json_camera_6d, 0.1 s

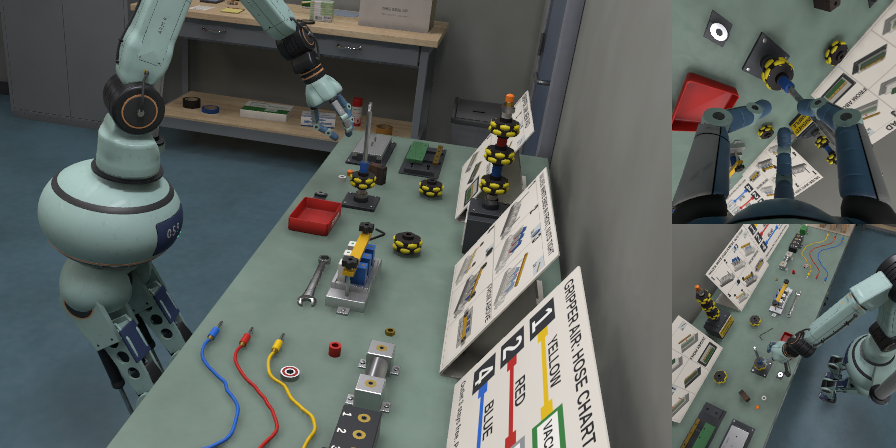R 19 -236 1853, 47 82 33, 88 -40 -26, 35, tips 0 -25 146, 22 13 147, -22 13 146. Base. Camera 755, 8 -91 -42
{"arm": {"position": [0.019, -0.236, 1.853], "rotation": [0.084, -0.411, 0.908, 0.880, -0.397, -0.261], "gripper": 0.035, "thumb": [0.000, -0.025, 0.146], "index": [0.022, 0.013, 0.147], "middle": [-0.022, 0.013, 0.146]}, "base": [0.000, 0.000, 0.000]}

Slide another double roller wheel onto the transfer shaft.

{"arm": {"position": [0.012, -0.221, 1.833], "rotation": [0.085, -0.413, 0.907, 0.895, -0.369, -0.252], "gripper": 0.074, "thumb": [0.000, -0.048, 0.146], "index": [0.041, 0.024, 0.146], "middle": [-0.041, 0.024, 0.146]}, "base": [0.000, 0.000, 0.000]}
